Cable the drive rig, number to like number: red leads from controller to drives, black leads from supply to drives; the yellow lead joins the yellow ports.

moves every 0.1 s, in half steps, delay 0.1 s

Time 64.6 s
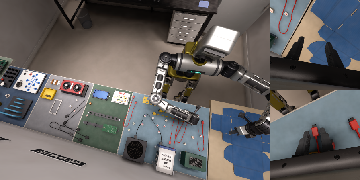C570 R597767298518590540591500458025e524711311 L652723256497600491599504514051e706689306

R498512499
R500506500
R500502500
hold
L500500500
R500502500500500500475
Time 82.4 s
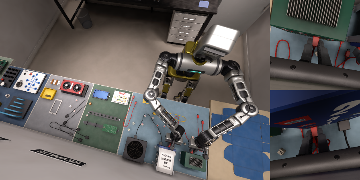C570 R552760233489589456403500525014e515700313 L588750225489589456403500524014e655691285

hold
hold
R493500475 L495500476
R494500471492500500500 L494500471
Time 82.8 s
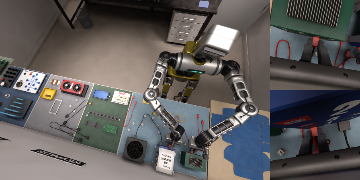C570 R552760233489589456403500524014e515700313 L588750225490589457403500524014e655691284

R492500471
L492500471491500504500
hold
hold
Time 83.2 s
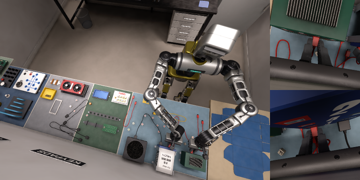C570 R552760233489589456403500525014e515700313 L588750225490590457403500524014e654691284

R494500477496498501500 L496500478495500503500
R496500486498498499500 L498500487497500503500
R498500493498500499500 L500500494498500501500
R500500500500500500500 L500500500499500502500
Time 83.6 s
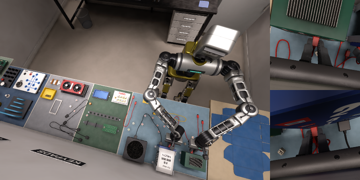C570 R552760233489590457403500524014e514700313 L588750225489590457403500524014e655691284

R499500502 L499498502
L500498500500500500500
hold
hold
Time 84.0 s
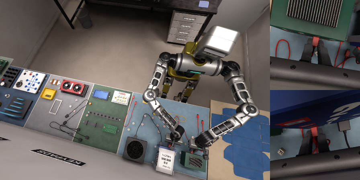C570 R552760233489589457403500524014e514700313 L588750225489590458403500524014e656691284

R499500502501500498510 L499500502500500500510
R499500502501500498505 L501500502500500500505
hold
hold
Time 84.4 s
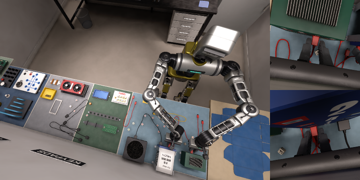C570 R552759234490590457403501524019e513700314 L588750225489590458403500524019e656691284

hold
L500500500
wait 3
R501492502 L499492502
R502482507 L502482507
R504468516 L504468516
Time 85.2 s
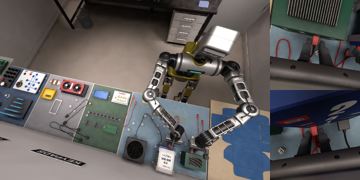C570 R552758234490590457403501524019e513700314 L588749225489590458403500524019e656690284

R505456524 L505456524
R508440538e478460512 L510442538e527462508
R506432552502500501518 L521434550500500500518e540450514
R489436566 L538444555e556462516
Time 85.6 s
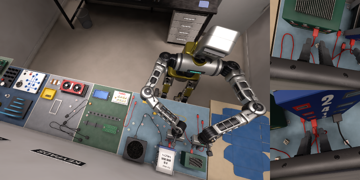C570 R553747241490590457403501524019e509694316 L590738232489590458403500524021e660685286

R470444573500498500527 L555458556500498500522e569474520
R457452575 L567470555
R450458577502498501522 L575478555500498500521
R446460578502498501500 L580480553
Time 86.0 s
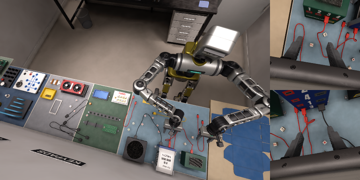C570 R547735257490590456403501523072e498687325 L603729244489590457403499523073e675678290

R444460577502498501521 L578480552502496499522
R444458577500496500500 L578480554
R449460575500496500509 L575482551500498500509e569500547
R460470559 L559486540500498500500e557500542
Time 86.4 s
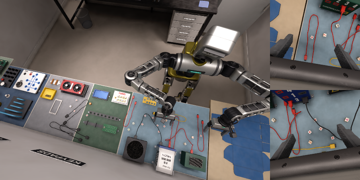C570 R535726274491589456402501521110e484685340 L620724256490590457402500521110e693677298

R472480540 L542492527e537502530
R484490518 L521496513
hold
hold
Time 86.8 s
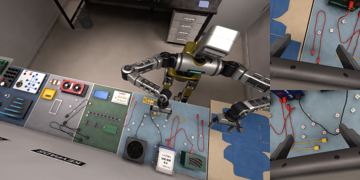C570 R530722282491590456402500520110e479684350 L628722261490590457402499521110e702678305

R500502500
L500502500 B500500499
B500500492
B500500484
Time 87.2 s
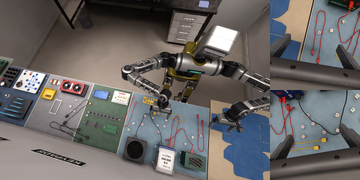C570 R530723282491590457402500521110e479684350 L627723261490590457402500521110e702678305

R498500499 B500500482
B500500490
hold
hold
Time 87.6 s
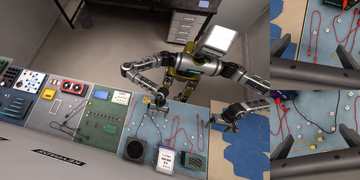C570 R525723285490590457403500524110e477684355 L622723260489590457403500525110e698678301

hold
hold
R506504500501504496500 L502500501
R514510502504510493494 L504500499
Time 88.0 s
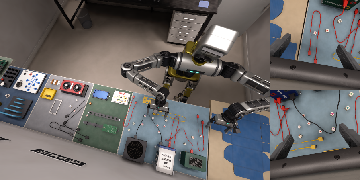C570 R526723285490590457403501525110e477684355 L623723260489590457403500525110e699678301

R526518503508516488500 L508498500
R534526504509522484495 L511498499
R541528504511524482500 L511498499
R543530504512526481494 L511498499
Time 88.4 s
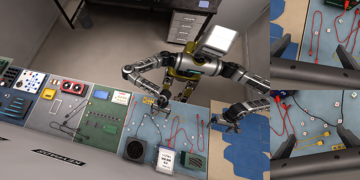C570 R532727285494593463408509538099e479685351 L624722260489590457403500525110e700678302

R543530504512528481500 L513498500
R543530504514528481495 L513498500
R543528504514526481500 L513496500
R543530504513526483495 L513496500
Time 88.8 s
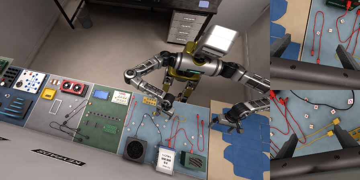C570 R541734286501596474420516558088e483687344 L627722260489590457403500525110e702679304

R543530504515528484500 L512498501
R543530504515528484495e521508473 L513498500
R543528504515528486500 L511498499
R543528504517528486494 L511498499
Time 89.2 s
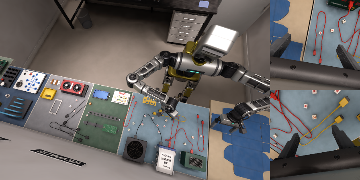C570 R551740287508598484436518575078e487689338 L630721260489590457403500525110e704680305

R543528504517528486500 L513498500
R543528504516528488495 L513496500
R543528504518528489500 L512496501
R543528504520528489495 L513498500
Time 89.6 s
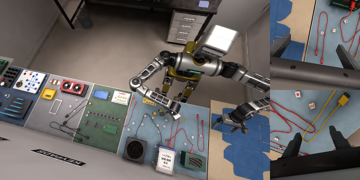C570 R560747288515599494456512589067e491693332 L632721260489590457403500525110e706680307

R541526504517528491500 L511498499
R538526505517524492500 L511498499
R528520504512518493500 L508498500
R518512501508512494500 L504498499
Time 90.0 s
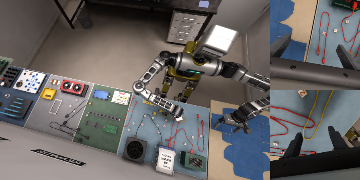C570 R569752289522598504474502597062e496697327 L635720260489590457403500525110e707681309

R508504500503506497500
L500500500
hold
R500500500
R500504500500498500478
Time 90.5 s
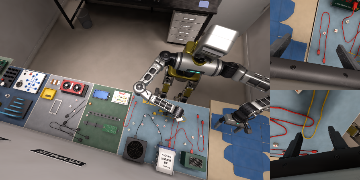C570 R571753289524597505479500598062e498699326 L635720260489590457403500525110e708681309

R506518500500494500500
R511536499500486500463
R515554500502480501500e521520485
R515562500500480500500
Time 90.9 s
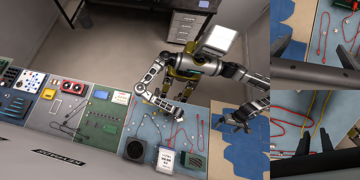C570 R572757289523597506473500596013e499701325 L635720260489590457403500525110e708681309

R508554500500488500500
R502540499500496500500
R500524500
R500512500500500500503
